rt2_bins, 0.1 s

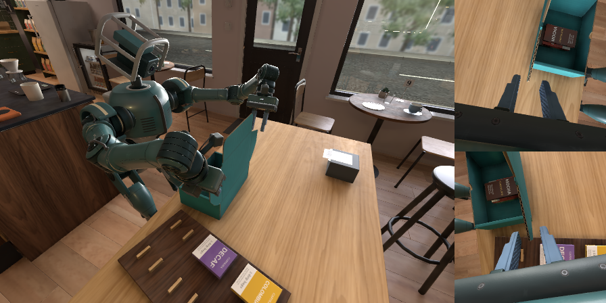R 598 -269 195, -2 50 -87, 100 8 2, 31. L 568 97 206, 9 -49 -87, -99 -9 -6, 32. Base. Camera 830 -595 593, -41 72 -57, 86 51 3

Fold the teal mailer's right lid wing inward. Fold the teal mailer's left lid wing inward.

0 128 129 126 128 130 127 189 129 124 121 127 131 127 187 128 128 128
